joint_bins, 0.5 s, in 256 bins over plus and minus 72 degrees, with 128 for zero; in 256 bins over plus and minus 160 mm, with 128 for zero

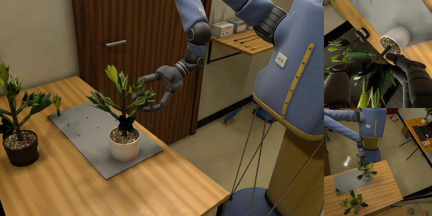R joints 128 27 -134 141 -50 -57 45, 719 -91 194, 86 18 -48, -48 62 -62, 35, tips 0 -28 177, 15 29 178, -15 29 178. Torso joints 625. Base. Camera 1019 827 772, -33 -78 -53, -93 36 4

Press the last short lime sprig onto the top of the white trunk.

119 158 127 126 158 139 72 57 128 128 128 128 128 128 128 128 128 127 128 128 128
